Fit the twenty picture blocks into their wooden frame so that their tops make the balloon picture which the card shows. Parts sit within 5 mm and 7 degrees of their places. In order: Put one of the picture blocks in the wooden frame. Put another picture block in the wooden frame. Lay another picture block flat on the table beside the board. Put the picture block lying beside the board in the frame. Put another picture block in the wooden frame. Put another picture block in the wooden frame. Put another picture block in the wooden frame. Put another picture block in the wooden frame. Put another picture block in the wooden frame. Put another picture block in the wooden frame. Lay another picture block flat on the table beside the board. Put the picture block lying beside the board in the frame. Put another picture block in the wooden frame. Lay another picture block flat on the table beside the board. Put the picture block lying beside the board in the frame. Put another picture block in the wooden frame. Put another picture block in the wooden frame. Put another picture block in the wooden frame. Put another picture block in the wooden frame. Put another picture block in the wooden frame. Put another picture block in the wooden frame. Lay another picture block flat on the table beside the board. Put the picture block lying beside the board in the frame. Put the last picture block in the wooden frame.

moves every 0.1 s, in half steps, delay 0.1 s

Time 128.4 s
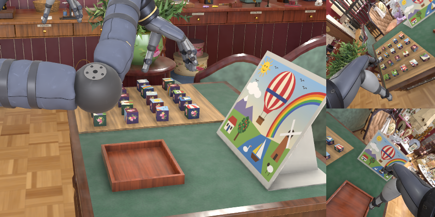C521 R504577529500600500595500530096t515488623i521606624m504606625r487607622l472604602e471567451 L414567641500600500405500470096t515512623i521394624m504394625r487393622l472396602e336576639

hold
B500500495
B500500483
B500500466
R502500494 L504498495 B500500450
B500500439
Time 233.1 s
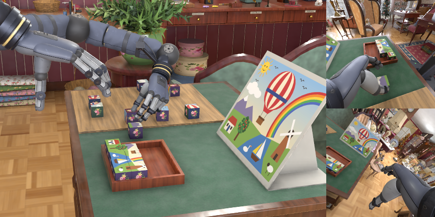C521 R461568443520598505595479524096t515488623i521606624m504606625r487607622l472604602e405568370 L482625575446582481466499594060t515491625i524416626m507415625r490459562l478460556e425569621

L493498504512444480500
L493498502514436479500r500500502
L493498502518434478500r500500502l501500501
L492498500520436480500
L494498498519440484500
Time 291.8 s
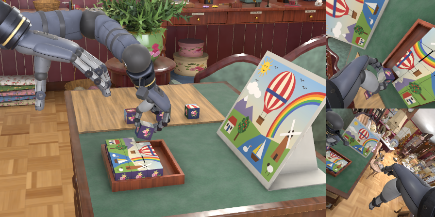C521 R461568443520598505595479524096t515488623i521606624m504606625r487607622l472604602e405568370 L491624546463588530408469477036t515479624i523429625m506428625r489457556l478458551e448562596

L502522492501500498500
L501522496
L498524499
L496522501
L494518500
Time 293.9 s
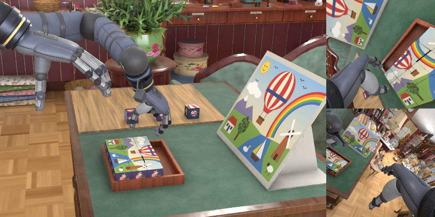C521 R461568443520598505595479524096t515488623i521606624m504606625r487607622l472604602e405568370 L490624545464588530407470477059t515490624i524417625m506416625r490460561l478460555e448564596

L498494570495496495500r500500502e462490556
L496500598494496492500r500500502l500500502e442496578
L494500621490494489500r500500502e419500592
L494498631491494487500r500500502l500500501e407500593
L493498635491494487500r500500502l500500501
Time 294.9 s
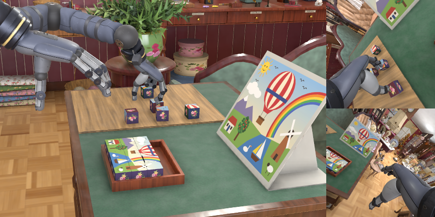C521 R461568443520598505595479524096t515488623i521606624m504606625r487607622l472604602e405568370 L488623604479597514406484472060t515491624i524416625m506416625r490460566l478461559e408563631

L493500633492494485500
L493498635492494485500
L495498635493494486500
L495500633493494486500
L494500629493494488500
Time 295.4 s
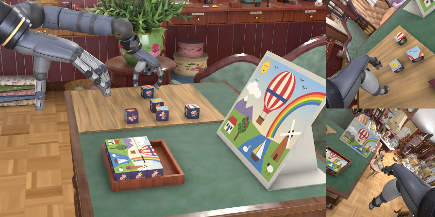C521 R461568443520598505595479524096t515488623i521606624m504606625r487607622l472604602e405568370 L487623643492600505406494467060t515491624i524416625m506416625r490460566l478461559e388562637

L494502621493494488500
L495512594495496488500
L496522567498498491500
L498524537499498496500
L500520515
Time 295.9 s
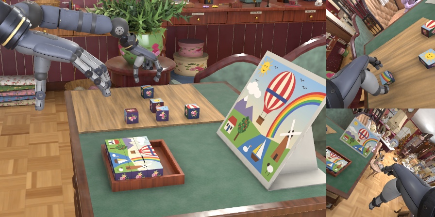C521 R461568443520598505595479524096t515488623i521606624m504606625r487607622l472604602e405568370 L486626666500600500407500464060t515491624i524416625m506416625r490460566l478461559e388563637

L499510502
hold
hold
L500508500t500494500i500505500m500505500
L500518500
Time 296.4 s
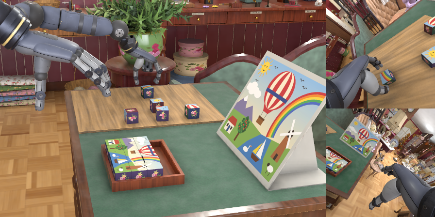C521 R461568443520598505595479524096t515488623i521606624m504606625r487607622l472604602e405568370 L486628666500600500407500464060t515491624i524416625m506416625r490460566l478461559e388563637

L501524498i500505500m500505500
L501524498t500496500i500505500m500505500
L500520500t500496500i500505500m500505500
L500514500t500496500i500505500m500505500
L500506500t500496500i500505500m500505500
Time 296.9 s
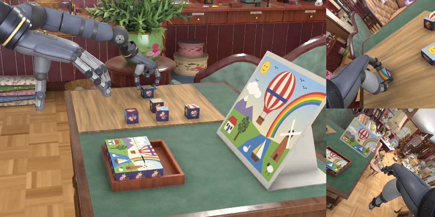C521 R461568443520598505595479524096t515488623i521606624m504606625r487607622l472604602e405568370 L486634666500600500407500464044t515483624i524425625m506425626r490460566l478461559e389564637

Lt500496500i500505500m500506500
Lt500496500i500505500m500506500
L498498499t500499500i500501500m500501500
L498488499t500495499i500502499m500502498r500499499
L501474496t501490498i499504499m500504498r500500497l501499497
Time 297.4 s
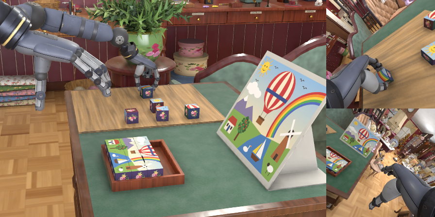C521 R461568443520598505595479524096t515488623i521606624m504606625r487607622l472604602e405568370 L486633666500600500407500464038t515481624i524429626m506429626r490460565l478461559e389564637

L503450480500502500500t501489498
L504434462500506500500i499505499m500505499r500500497
L506446439500512500500r500500497l501499498
L510470424500518500500l501499498
L513490406500526500500t500490499i500505499r500500497l500500498
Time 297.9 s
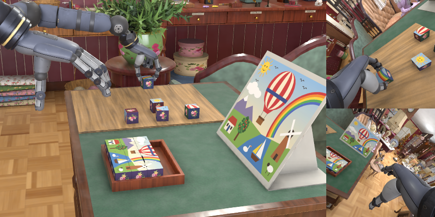C521 R461568443520598505595479524096t515488623i521606624m504606625r487607622l472604602e405568370 L487622656500600500405500470036t515480624i523429625m507429625r490460561l479460555e386562637

L514498394500534500500l500500498
L515500384500538500500r500499497l500500498
L516500380498538501500
L516500380498538501500l500499498
L515500382498538499500
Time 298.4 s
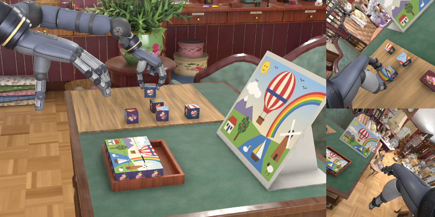C521 R461568443520598505595479524096t515488623i521606624m504606625r487607622l472604602e405568370 L491621627500600500400500501036t515480624i524429625m507429625r490459558l479460553e388562637

L516500380500538500500r500499499
L516500380500538500500
L515500382498538499500e551504489
L515500382498538499500r499499499e556502486
L515498382500538500500
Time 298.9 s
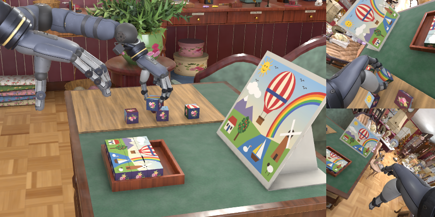C521 R461568443520598505595479524096t515488623i521606624m504606625r487607622l472604602e405568370 L495621595500600500406500535036t515480624i524429625m507429625r490458557l478459551e398564635

L516498380500538500500
L516500380500538500500
L515500382498538499500
L515498382498538499500e576506456
L515500382500536500500e575504452
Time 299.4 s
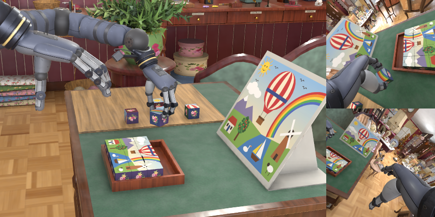C521 R461568443520598505595479524096t515488623i521606624m504606625r487607622l472604602e405568370 L500621563500600500425500566036t515480624i524429625m507429625r490458556l478459551e416567628

L515500382500536500500e575506446
L515500382500538500500e575510437
L515498382498538499500e573510430
L515498382498538499500e568510425
L514500386500536500500e566512416
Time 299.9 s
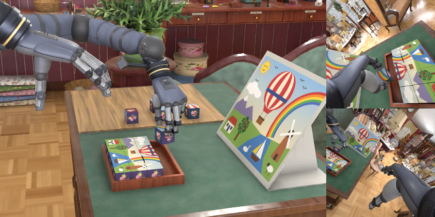C521 R461568443520598505595479524096t515488623i521606624m504606625r487607622l472604602e405568370 L504621532500600500452500588036t515480624i524429625m507429625r490458556l478459551e436568612

L514500394500532500500e558510416
L510504416500526500500e542510430
L507506442498520499500e529508448
L502508469
L501506488501504498500
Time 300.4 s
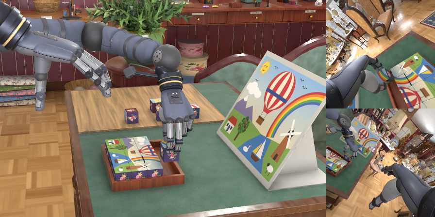C521 R461568442520598505595479524096t515488623i521606624m504606625r487607622l472604602e405568370 L507622509499600500475500597036t515480624i524429625m507429625r490458556l478459551e450571592

hold
hold
hold
L504504501
L506508502
L504514501
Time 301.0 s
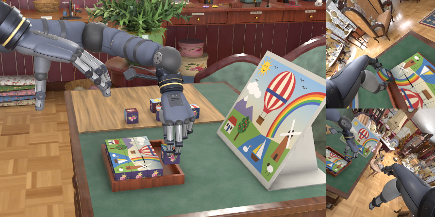C521 R461568443520598505595479524096t515488623i521606624m504606625r487607622l472604602e405568370 L507623508500600501476499597036t515480624i524429625m507429625r490458556l478459551e451572590

L500518500t502490498m499505499r500499500
L494520498501500502500
L490518497
L492514498
L496510499
